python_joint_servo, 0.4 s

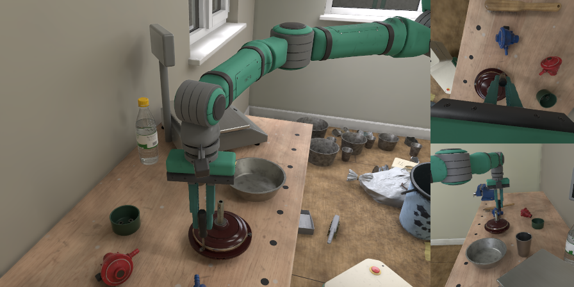R joints -66 88 -93 56 -89 87 -22, 26 761 132, 0 -1 -100, 58 81 -1, 17. Camera -457 1011 637, 75 -43 -50, -50 -87 1
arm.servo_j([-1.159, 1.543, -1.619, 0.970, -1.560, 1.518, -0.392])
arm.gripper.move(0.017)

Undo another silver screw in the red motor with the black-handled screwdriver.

arm.servo_j([-1.169, 1.531, -1.599, 0.962, -1.588, 1.527, 0.358])
arm.gripper.move(0.008)
